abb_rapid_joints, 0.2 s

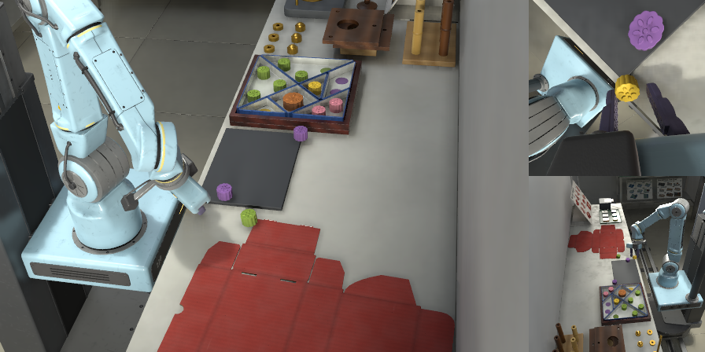R joints 20 -3 -16 139 5 69 -123, 286 -85 27, 5 40 -91, 80 -56 -20, 38. Torso joints 290. Camera 694 -1077 942, -19 75 -64, 98 20 -6
MoveAbsJ [20.0,-3.1,-16.4,138.8,4.8,68.6,-122.7], vmax, fine, tool0;
g_MoveTo 38.0;
Set_torso [289.9];

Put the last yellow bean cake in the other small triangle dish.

MoveAbsJ [20.0,-3.1,-16.4,138.9,4.9,68.4,-122.3], vmax, fine, tool0;
g_MoveTo 28.0;
